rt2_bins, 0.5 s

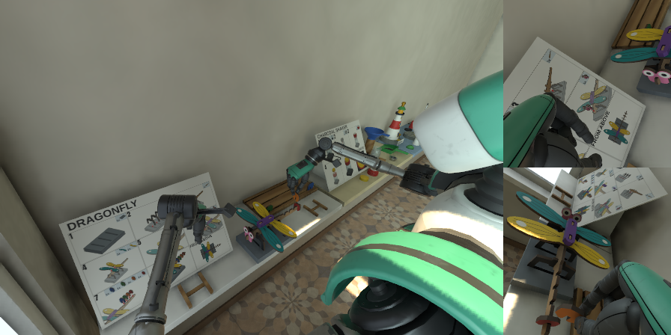R 504 -203 941, 1 4 -100, 29 96 4, 0, tips 15 38 124, 16 54 125, 6 45 63, -10 42 56, -22 42 51. L 487 230 992, 0 0 -100, -81 59 0, 6, tips 15 -32 124, 15 -62 126, 6 -44 74, -10 -40 66, -21 -39 60. Base. Camera 54 424 1498, 65 -56 -51, -63 -77 4

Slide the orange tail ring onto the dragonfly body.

0 120 146 118 130 126 167 255 128 128 128 128 128 128 128 128 128 128 128 128 128 128 128 128 128 128 128 128 128 241 128 128 128 128 128 128 128 128 128 128 128 128 128 128 128 128 128 128
